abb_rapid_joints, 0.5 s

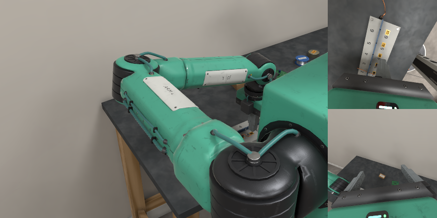R joints 31 69 29 134 -98 95 14, 441 -419 1337, 87 17 -47, 29 -93 21, 110. L joints 86 -6 -104 93 -95 75 11, 421 -177 909, 0 -3 -100, -100 0 0, 0. Torso joints 677. Camera -109 493 1601, 67 -44 -59, -58 -81 -6
T_ROB_R: MoveAbsJ [30.7,68.6,29.0,133.8,-97.7,95.0,13.8], vmax, fine, tool0;
T_ROB_R: g_MoveTo 110.0;
T_ROB_L: MoveAbsJ [86.3,-6.2,-104.1,93.4,-94.9,75.0,10.8], vmax, fine, tool0;
T_ROB_L: g_MoveTo 0.0;
Set_torso [676.5];

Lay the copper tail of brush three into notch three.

T_ROB_L: MoveAbsJ [85.3,-7.9,-104.5,91.2,-95.6,74.3,11.1], vmax, fine, tool0;
